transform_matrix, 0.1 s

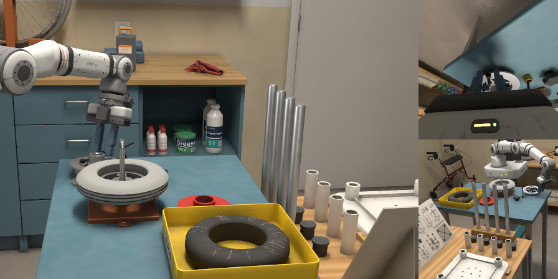R 508 523 39, -17 -30 -94, 87 -49 0, 26. Base. Camera 511 -932 534, 18 94 -30, 98 -18 4
matrix: 0.460 0.872 -0.165 0.508 0.820 -0.489 -0.297 0.523 -0.340 0.001 -0.941 0.039; gripper: 0.026
base: 0.000 0.000 0.000

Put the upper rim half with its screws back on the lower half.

matrix: 0.460 0.873 -0.165 0.508 0.821 -0.489 -0.296 0.523 -0.339 0.001 -0.941 0.038; gripper: 0.000
